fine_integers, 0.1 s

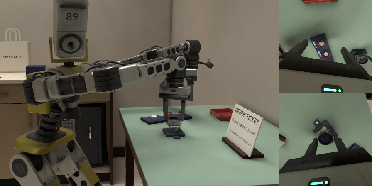R 495 16 68, 0 0 -100, -100 -7 0, 53. L 495 245 110, 0 0 -100, 29 -96 0, 110. Base. Camera 873 -1227 419, -38 90 -20, 92 39 1
49473,1613,6769,-22974,21416,-5,5271,49478,24534,10999,31021,4678,-12,10963,0,0,0

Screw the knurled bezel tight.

49479,1593,6745,-24744,19346,-9,5212,49476,24534,11000,31021,4679,-12,10963,-14,-4,0
